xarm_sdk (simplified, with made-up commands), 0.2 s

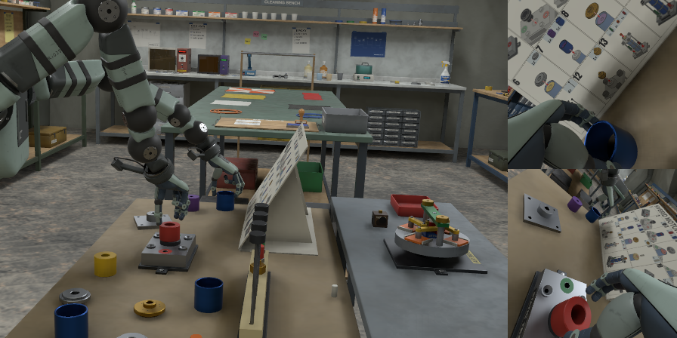R 444 -17 97, -2 -1 -100, 74 68 -2, 51, tips 12 6 105, 20 70 105, 5 70 106, -8 36 47. L 642 375 49, 0 0 -100, -96 27 0, 52, tips 13 -5 105, 20 -69 105, 5 -70 106, -9 -34 55. Base. Camera 334 -1346 502, 22 95 -21, 98 -21 4
right.set_servo_cartesian([443.6, -17.4, 97.5, -178.9, -0.2, 132.5])
right.set_gripper_position(543)
right.move_thumb(12.5, 5.6, 104.8)
right.move_index(20.2, 69.6, 105.4)
right.move_middle(5.5, 69.8, 105.6)
right.move_ring(-8.4, 35.6, 47.0)
left.set_servo_cartesian([642.3, 375.1, 49.5, 179.9, -0.2, -105.7])
left.set_gripper_position(550)
left.move_thumb(13.0, -4.7, 104.9)
left.move_index(20.3, -69.1, 105.4)
left.move_middle(5.3, -69.6, 105.6)
left.move_ring(-8.7, -34.1, 55.0)
base.move(0.0, 0.0, 0.0)

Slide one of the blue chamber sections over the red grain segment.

right.set_servo_cartesian([433.0, -29.1, 131.9, -178.8, -0.2, 140.5])
right.set_gripper_position(743)
right.move_thumb(12.5, -4.4, 104.8)
right.move_index(20.2, 81.6, 105.4)
right.move_middle(5.5, 81.8, 105.6)
right.move_ring(-8.4, 32.6, 53.0)
left.set_servo_cartesian([641.9, 375.1, 49.8, 179.9, -0.1, -105.7])
left.set_gripper_position(476)
left.move_thumb(13.0, -7.7, 104.9)
left.move_index(20.3, -64.1, 105.4)
left.move_middle(5.4, -64.6, 105.6)
left.move_ring(-8.7, -34.3, 54.4)
base.move(-0.2, 0.2, 0.0)
